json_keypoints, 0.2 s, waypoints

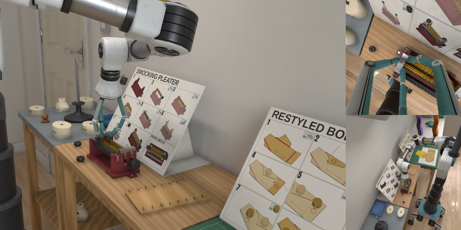R 354 126 82, -3 23 -97, 11 -97 -23, 21, tips 0 -17 202, 16 6 199, -15 7 199. Camera 4 -1041 500, 44 85 -28, 89 -45 3
{"arm": {"points": [357.9, 97.7, 198.9, 352.1, 145.2, 86.9, 356.5, 105.9, 77.4], "thumb": [0.0, -16.8, 202.5], "index": [16.0, 6.0, 198.9], "middle": [-14.9, 6.8, 198.5]}}

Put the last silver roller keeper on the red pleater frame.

{"arm": {"points": [356.8, 105.1, 199.3, 353.2, 138.7, 83.5, 356.0, 113.6, 79.0], "thumb": [0.0, 0.4, 197.2], "index": [8.4, -7.0, 194.6], "middle": [-8.5, -5.5, 194.7]}}
